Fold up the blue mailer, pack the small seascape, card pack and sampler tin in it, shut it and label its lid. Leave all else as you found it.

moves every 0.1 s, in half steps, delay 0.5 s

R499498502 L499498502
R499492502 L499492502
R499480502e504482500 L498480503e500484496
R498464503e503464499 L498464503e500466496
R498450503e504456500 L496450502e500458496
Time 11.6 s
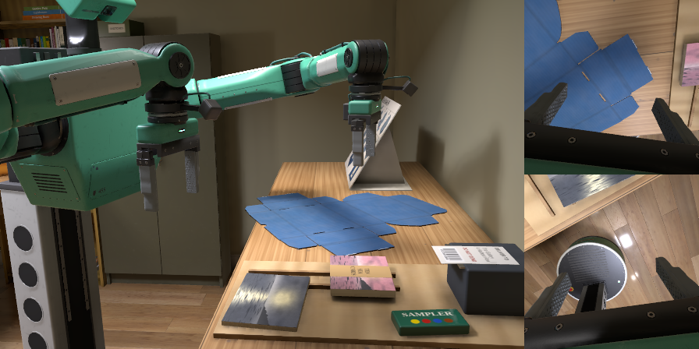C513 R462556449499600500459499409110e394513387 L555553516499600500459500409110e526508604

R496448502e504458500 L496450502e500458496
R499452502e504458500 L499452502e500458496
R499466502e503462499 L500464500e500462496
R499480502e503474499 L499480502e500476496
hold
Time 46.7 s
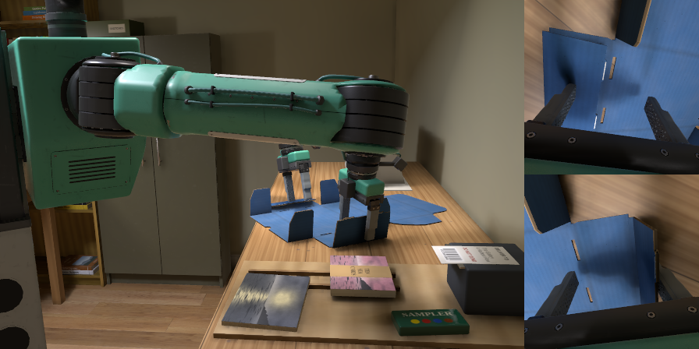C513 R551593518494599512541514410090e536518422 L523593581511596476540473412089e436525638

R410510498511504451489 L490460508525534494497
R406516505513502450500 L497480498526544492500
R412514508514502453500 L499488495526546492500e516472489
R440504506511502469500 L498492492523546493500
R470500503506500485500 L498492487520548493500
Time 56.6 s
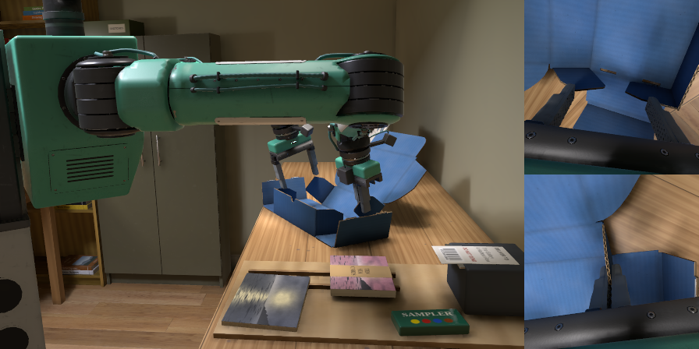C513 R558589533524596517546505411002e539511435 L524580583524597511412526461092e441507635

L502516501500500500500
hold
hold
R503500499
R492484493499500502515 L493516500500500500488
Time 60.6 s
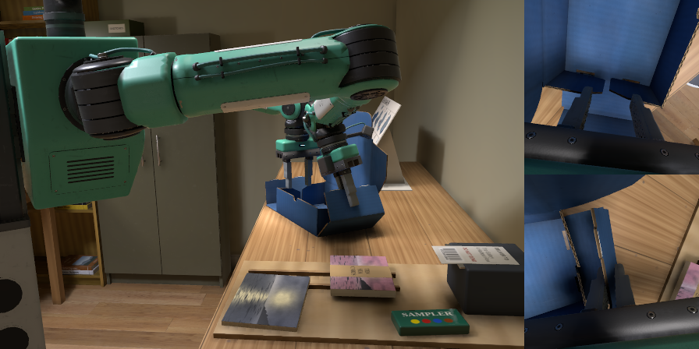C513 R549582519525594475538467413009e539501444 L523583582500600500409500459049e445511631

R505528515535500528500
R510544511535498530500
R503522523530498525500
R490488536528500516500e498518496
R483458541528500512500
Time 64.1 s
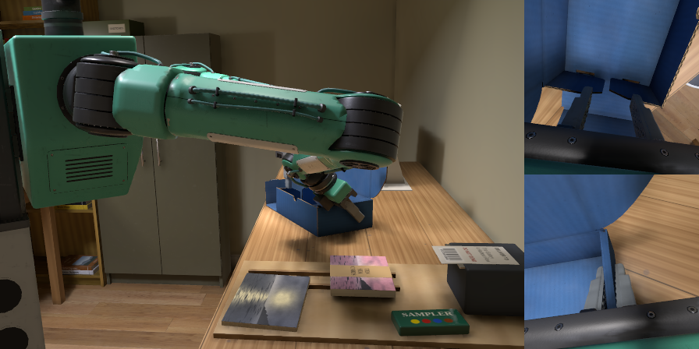C513 R555593534562573528540501408010e537525431 L523583582501600500409500459049e446511631

hold
hold
hold
hold
hold
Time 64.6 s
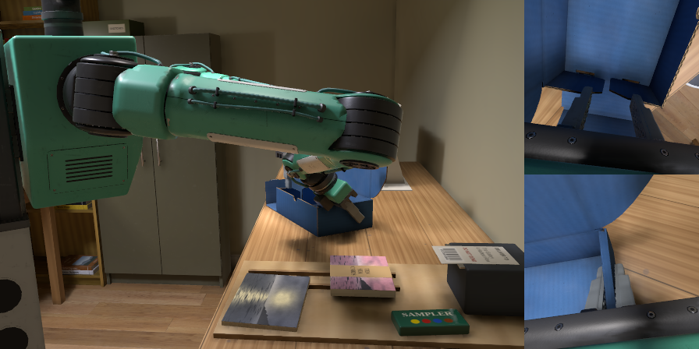C513 R555593534562574527540500408009e537525432 L523583582500600500409500459049e446511631

hold
R502520497500500500496
hold
hold
hold
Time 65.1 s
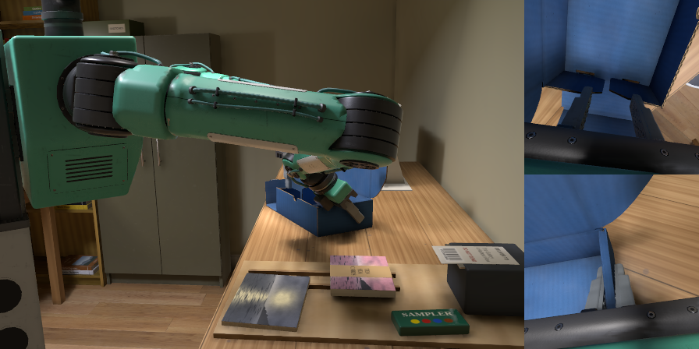C513 R555593534561574527540500408009e537525432 L522583582500600500409500459049e446511631

R501528498500498500508
R501536498
R501542498
R503544499
R503542499
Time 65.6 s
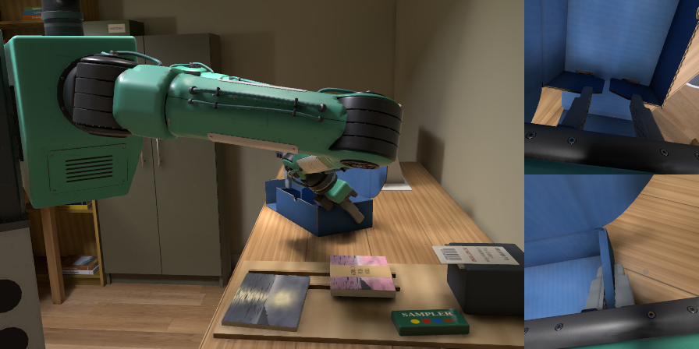C513 R555593534562574526540500408008e537525432 L522583582500600500409500459049e446511631

hold
R504538500
hold
hold
R504546500
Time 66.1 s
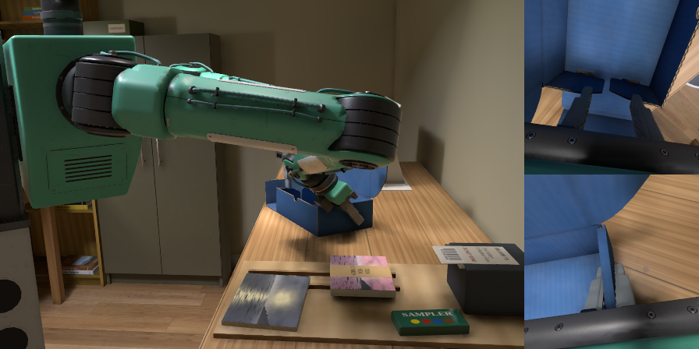C513 R554595533560576525540500408009e537526432 L522583582501600500409501459049e446511631

R504552500
R505552499
hold
R506550501
R504550505
hold
R506550501
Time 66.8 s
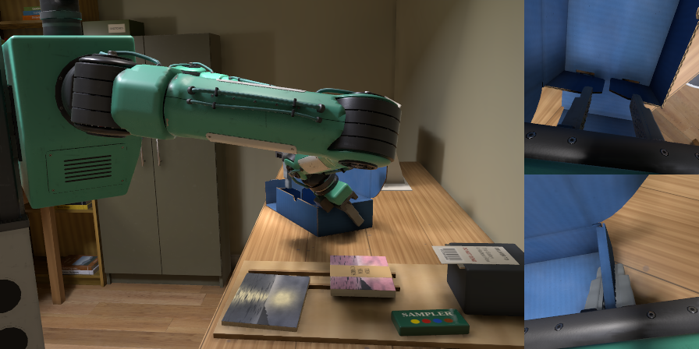C513 R554595533559577525540500408009e537526433 L522583582501600500409501459049e446512631

hold
hold
hold
R507552500
R508554498
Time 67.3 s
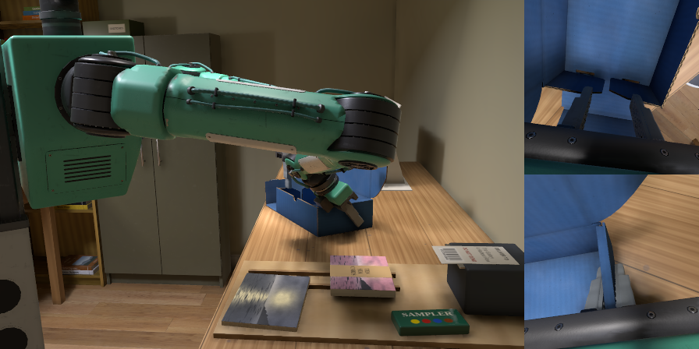C513 R554596533558577525540500408009e537526433 L522583582500600500409500459049e446512631

R507554500
R506554501
R505552503504498489508
hold
R507552500
R508552498504500489500
R506552501
R506552506
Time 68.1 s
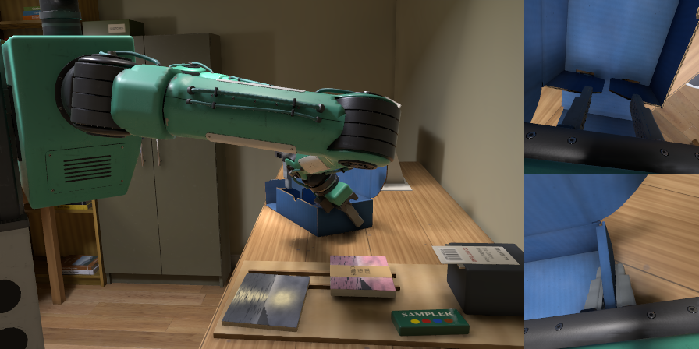C513 R554596533558578525540500408010e537526433 L522583582501600500409500459049e446512631

R507552504
R506552501
R507552500
hold
hold
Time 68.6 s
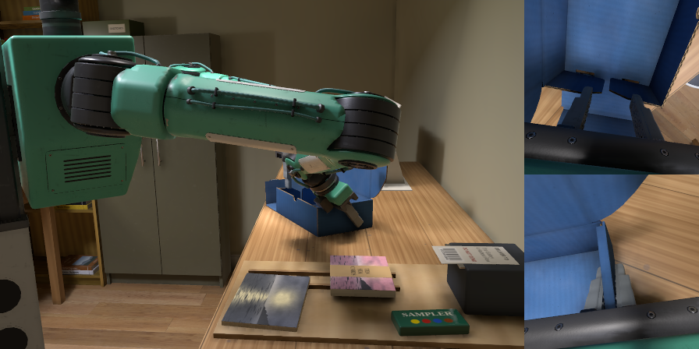C513 R554596534557578525540500408010e537526433 L522583582500600500409500459049e446512631

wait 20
R507532500505500487490 L495494504500496500500
R507516500e495526497 L492468509501486498503e488474512
R506508501505500487500e498508499 L490458517500462496500e480470514
R506502501 L485466521499438495503e476480521
L486480524499426495500e477490519
R505506499 L487488525499424495500e478492517
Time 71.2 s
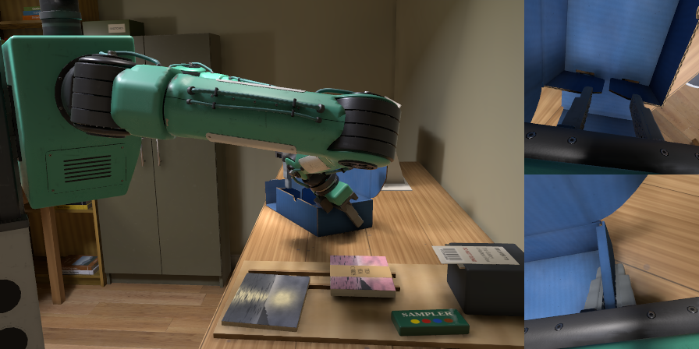C513 R554596534557578525540500408010e537526433 L522583582500600500409500459049e446512631

R505508499 L487492525497424493500e478496517
L487492530494424494504e474498520
L483498532492424493500e468500523
L483502536489424491500
L482506538483426490500
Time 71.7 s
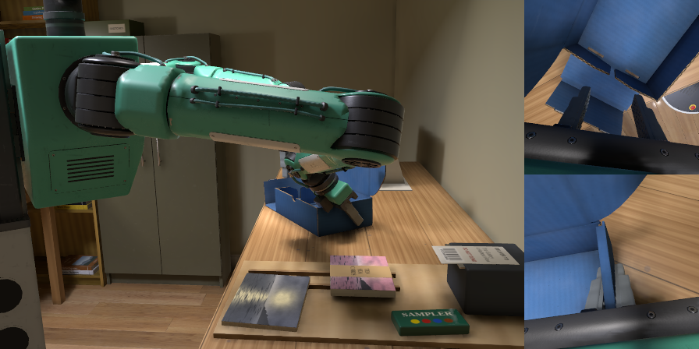C513 R554595534559577526541500409009e537525432 L520576587503600500434502425054e440506636

L481518540481432489491
L486550527485450491500
L496576511490470494489e486540508
L502584497495486497500
L505572491498496499462
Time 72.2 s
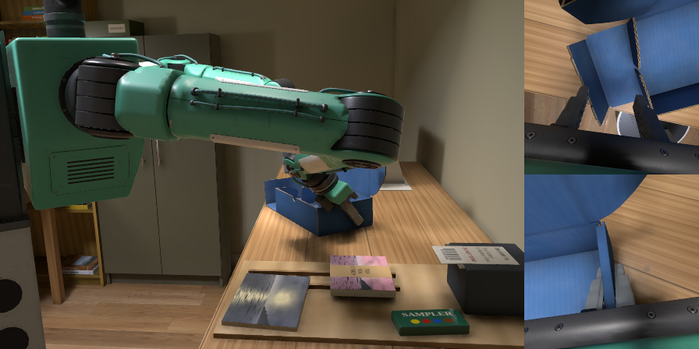C513 R554595534559577526540500409009e537525432 L516574597511599498509497400058e428507644

L502542492
L499514497
hold
hold
hold
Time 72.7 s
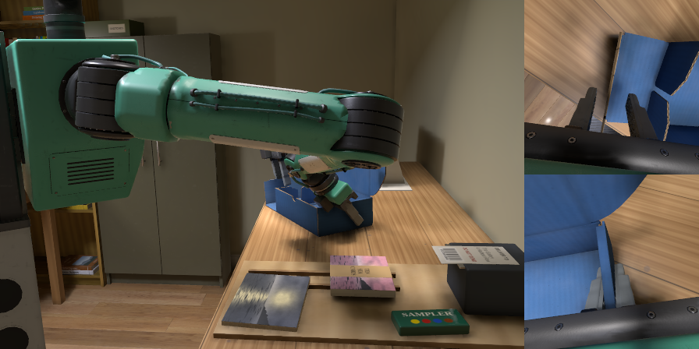C513 R554595534559577526540500409009e537525432 L514589601519598493540486410038e423515647

L502486492513500505500
L504470486526500511500
L509458477535500516500
L511458469541500517500
L515458460544500519500e594454423
L518460455543500518500e591454414
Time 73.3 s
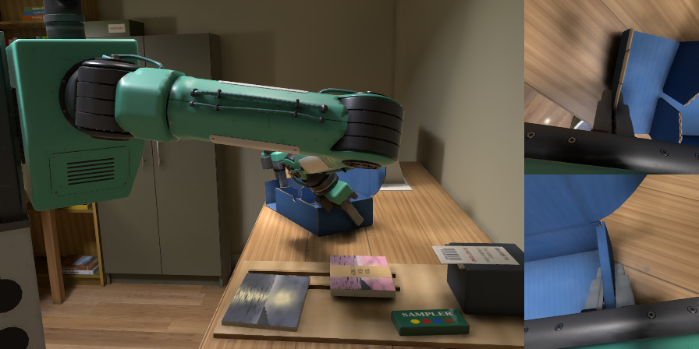C513 R554595534559577526540500409009e537525432 L514594601519598493540486409002e424518646

L517468456536500514500e576470419
L514478464524500510500
L506492482506502501500
L498506499490502494510
L493512512477502488507
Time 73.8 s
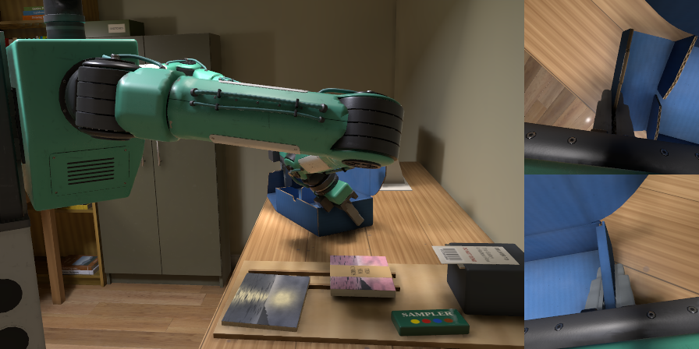C513 R554595534559577525540499408009e537525432 L516584596502596529540526412002e443506633

L493514516467502485533
L496506514464500483500
L500504504464500486540
L505502496462502489527
L509502489459502490533e463526531
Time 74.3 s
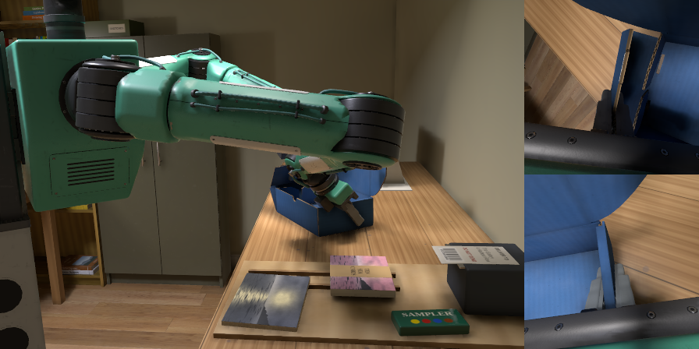C513 R554595533559577526540500408009e537525432 L518579590495589546537544418003e453501622

L511504486459502490500
L513508487459502490525
L514530497456500492500
L515544502454500496500
L517522487461502495500
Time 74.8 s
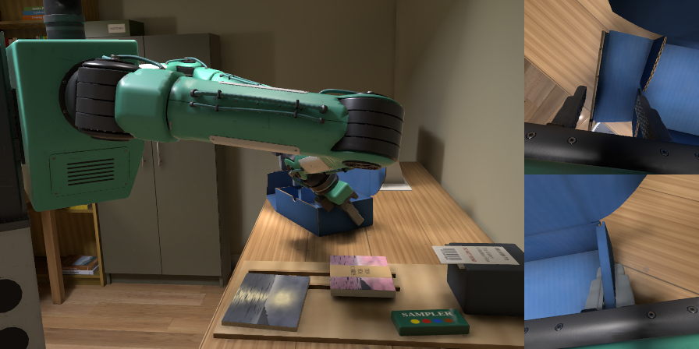C513 R554595534559577526540500409009e537525432 L518581592507599514540510409063e440508636

L518488466470502492500
L516460458472500488500
L513446459471500485500e488510505
L516452461477502472500
L519462465484504460500
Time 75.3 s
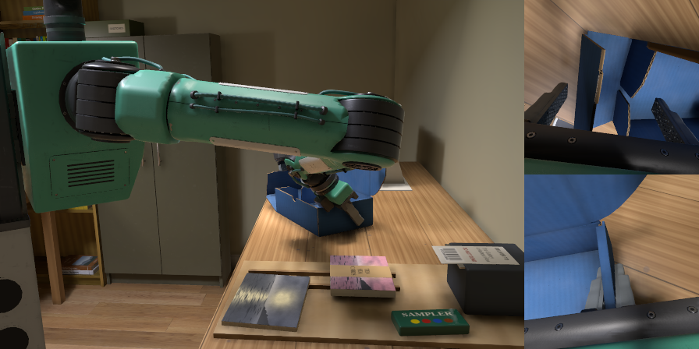C513 R554595534559577526541500409009e537526432 L522587590515595474539470413109e430521642

L515478471492504455500
L511490481497502459484
L507504497501502470500
L502512513504502481469
L500516516503500488500
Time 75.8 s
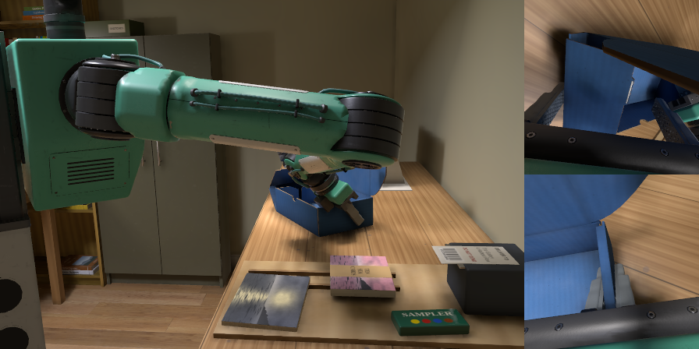C513 R554595533559577526540500409009e537525432 L527578581527582450531443423110e426527644

L501516514506498490486
L506520510526490495500
L509522501543482498496
L511520497550476497500
L511522502553474497497
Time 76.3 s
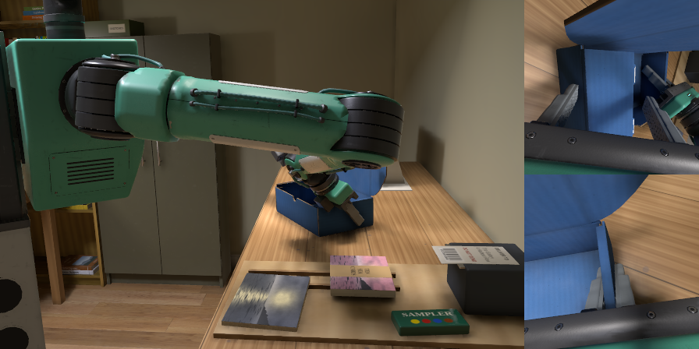C513 R555595533559577526540500408009e537525432 L529577579550569448509436424075e418533647

L513522505551470496500
L512524507548468494497
L508528510544472493500e561506457
L505530512535476495490
L499528518520486498480
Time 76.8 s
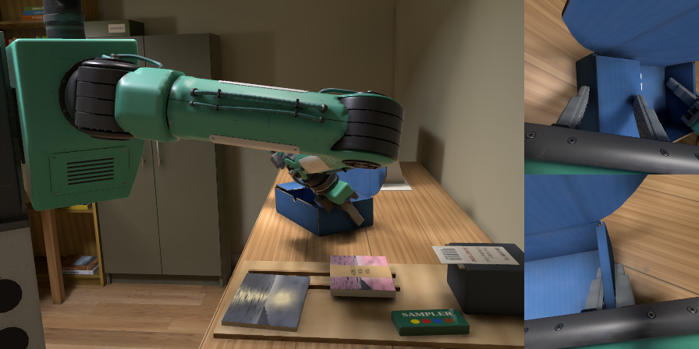C513 R554595534559577526540500408009e537525432 L531582581558578475516459410057e423528646

L492526518507496500476
L491520515
L493518512499498502490
L495522509498498503490
L494528506499500502492
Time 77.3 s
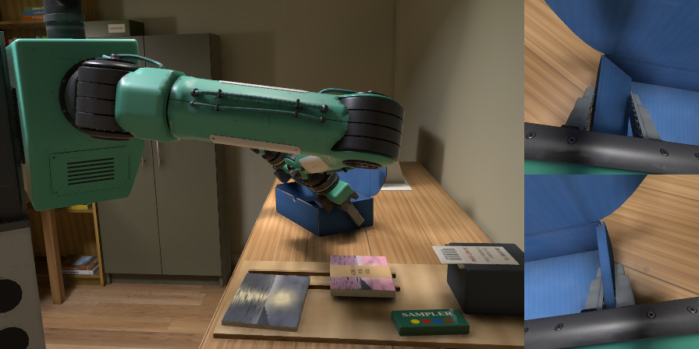C513 R555595534558577525540500408009e537525432 L534589583562575524539497408042e438529636

L495526504499500502493
L496526502
hold
hold
hold
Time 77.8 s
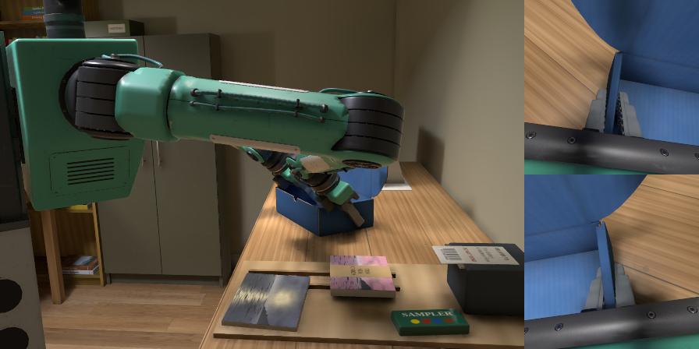C513 R555596533557578525540500408009e537525432 L533592586562573528541500409014e437531636

hold
R502502501505500487508 L497530501
L498538499
L498544499
R500508500 L498550499
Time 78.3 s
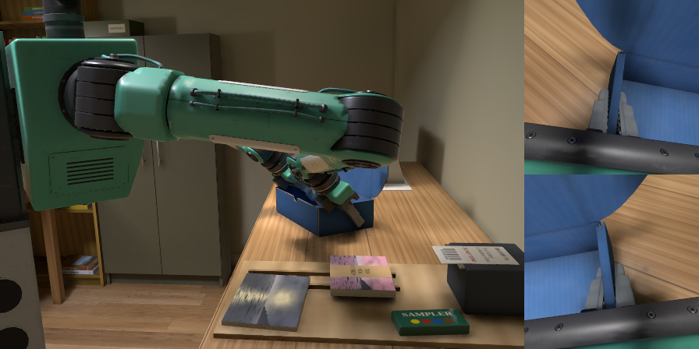C513 R555596533557578525540500408009e537525432 L533592586562573527541499409009e436531637

L498548499
L498544499501500498508
hold
hold
hold
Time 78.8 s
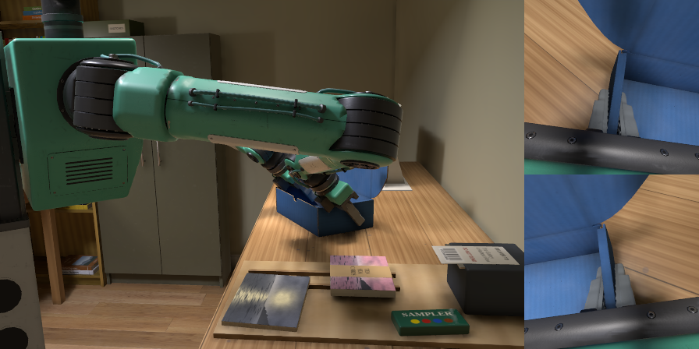C513 R555595533559576525539500408010e537525432 L533593587562574528541500409010e436532636

hold
L502538501
hold
hold
R500504500 L502518501e502508497
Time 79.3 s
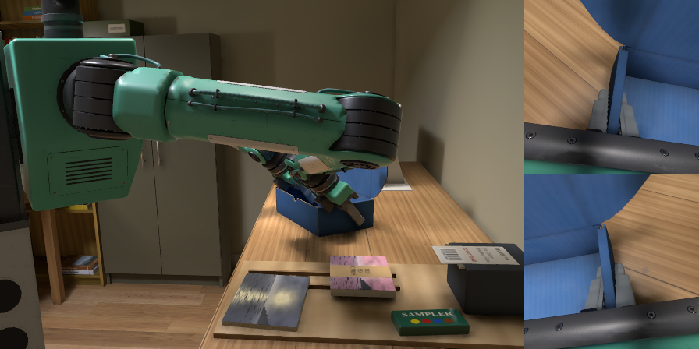C513 R555595533560576525539500408010e537525432 L532594586559576526541500409010e437532636

R502498497 L505498499504502493500
R504488481503508495500 L522486490504510493500
R505482464502518497500 L542480476501518494500
R506486447500526500500 L559484463501526498500
R506492439499532502500 L569492455500532500500e540486468
R505498438498534503500 L574496451499534502500e547486460
R504500439500534504500 L575498449499534502500e547490456
R504500442501534503500 L574500446499534502500e547492451
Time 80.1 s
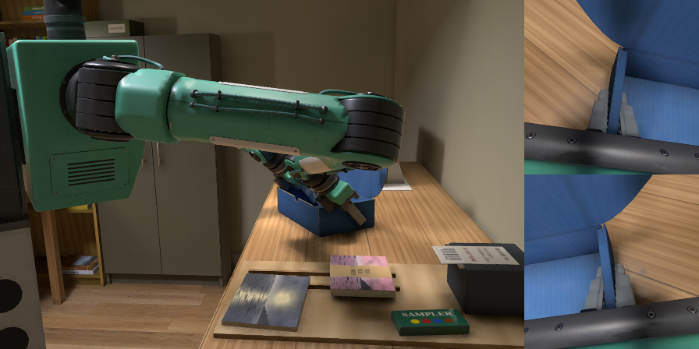C513 R556594532561575524537500407010e537525430 L535593585561575525538500407010e438530636

R503500448499534502500 L569500446500532500500
R499508462499524502500 L550506460500524500500
R499516478499514502500 L529514475500514500500
R496512491499506502500 L512512488500506500500
hold
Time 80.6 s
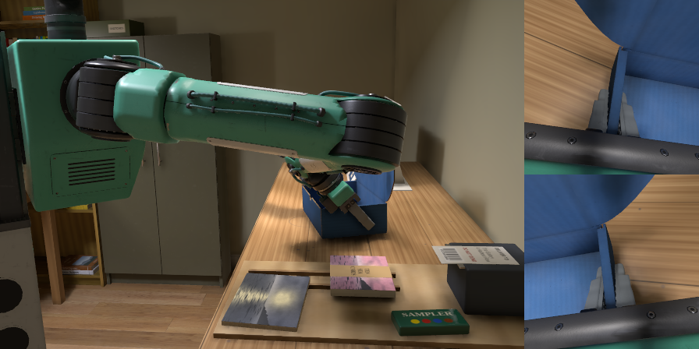C513 R558592516565576505508500400010e536525425 L554592574565576505508500400010e448527627

hold
R497498501500500500500
hold
hold
hold
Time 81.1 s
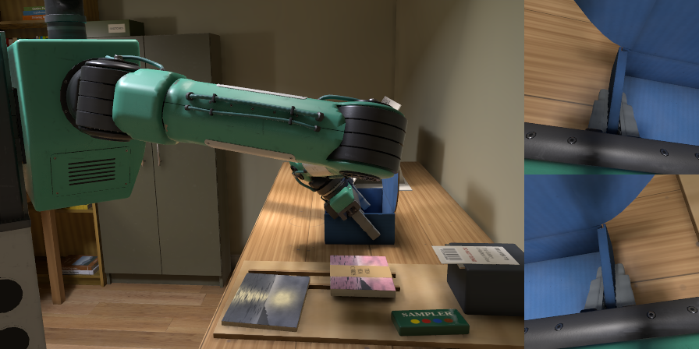C513 R559595507563577492487500401010e535527423 L566594564564577493488500401010e456527618

R497498501
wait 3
R497498501500500500510 L497500501499498497510
R497498501499500497508 L496498502500500496508
R496498502499498495514 L493498503499500495513
R491492504 L488488505498498499500
R482482503501500503514 L478474506500498504518
R465454505503500511500 L459448506502500513500
R450432505502500520504 L445430507505500524500
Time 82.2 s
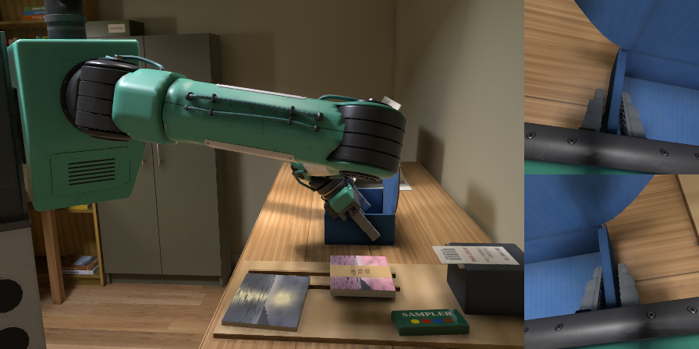C513 R559594507563577492487500401019e535527422 L566594564564576493488500401019e456527618

R447430508504500533500 L447430508506500536500
R450440505504500540500 L453442505506500545500e520440482
R462456501504500544500 L458458496505498550500
R470468492506498545500 L457468482505496547503
R470480461505492538500 L446484449503490534500
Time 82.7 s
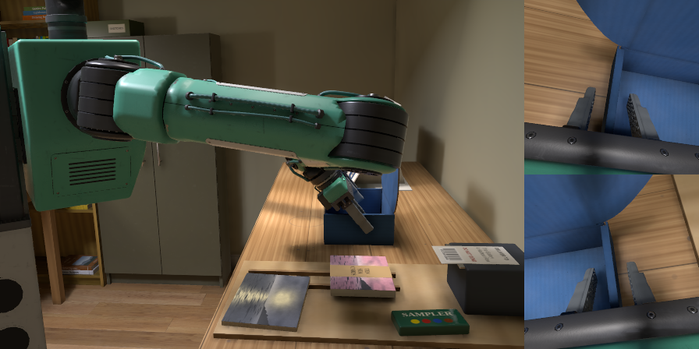C513 R554588508560580493488500401043e535525422 L560586565559580493489500401041e454523621

R465488426501486529500 L433494421501484522500e523482465
R463496406500482519500 L425502407501480514500
R466502401499480513500 L427502408500480512500
R468506397498480511500 L429506409498482511500
R470504398498480511500 L429506411498482511500e523500460
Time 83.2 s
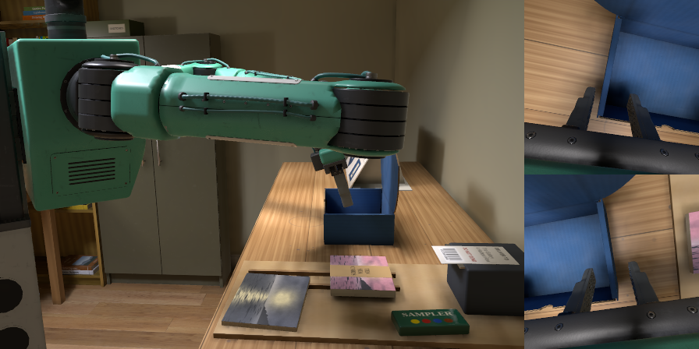C513 R543575507526596497489500401043e534518417 L548574563523597498491500400044e458509617

R469504400498480511500 L430504410498482511500e525498454
R466504396498480511500 L429504409498480511500e524500452
R466504396498480511500 L429504409498480511500e524504447
R471502404498482511500 L434502415498482511500
R481500442498490508500 L458502449499490506500
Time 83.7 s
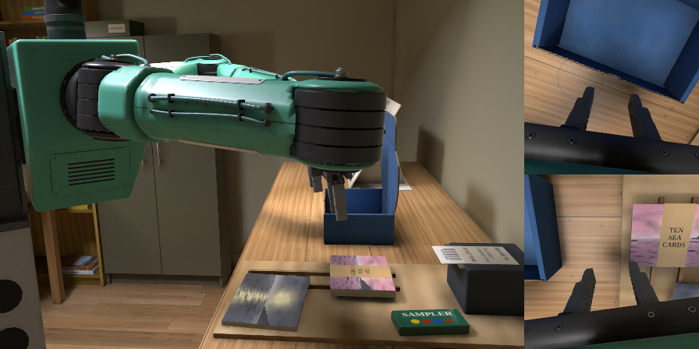C513 R535575480511599500507499400043e520517390 L529575537511599500509500400044e464506608

R493498484 L485500486
hold
hold
hold
hold
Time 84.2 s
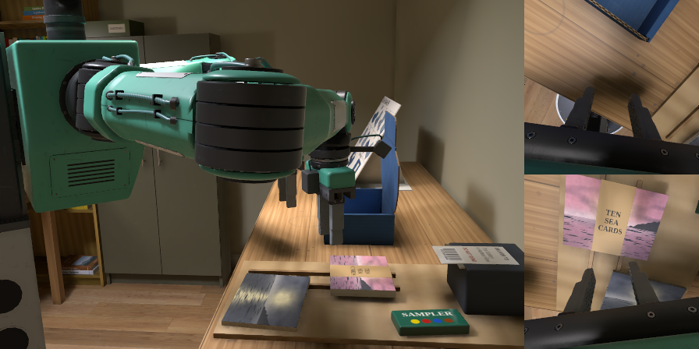C513 R527576452500600500525500403043e496513367 L511576512501600501526501403044e470506595

R497498498 L497496498
R497498498 L498496499
hold
hold
hold
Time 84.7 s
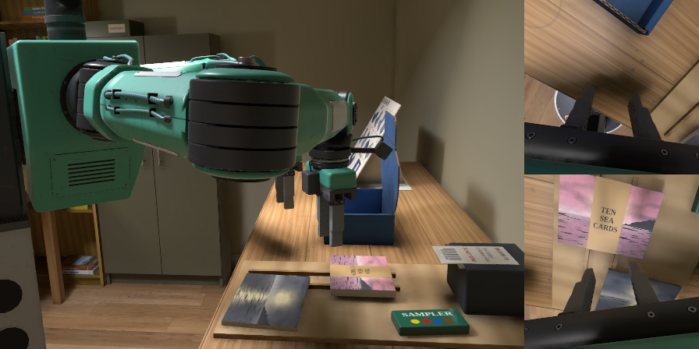C513 R527576452500600500525500403043e494513366 L511576512500600500526500404044e470506595

B500501496
B500503486
B500505471
L496498500 B500507456
B501509445
B501511437
